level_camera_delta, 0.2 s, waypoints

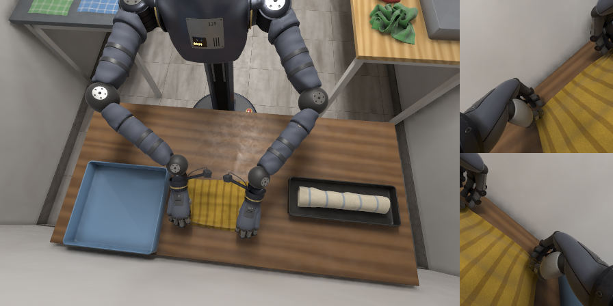R -183 848 31, 0 94 -35, 1 -35 -94, 8, tips 15 37 123, 21 61 126, 4 60 125, -13 59 122, -30 61 111. L 15 848 -3, -9 94 -33, 26 34 91, 6, tips 15 -37 123, 22 -56 125, 4 -60 125, -13 -60 122, -29 -62 111. Base. Camera 877, -3 95 32, 100 3 0

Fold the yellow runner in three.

R499500495500500500523t500485501i500509499m500510500r501507499l502508499 L499500495500500500524t500513501i499486500m500491500r500490499l502491499 B500500500
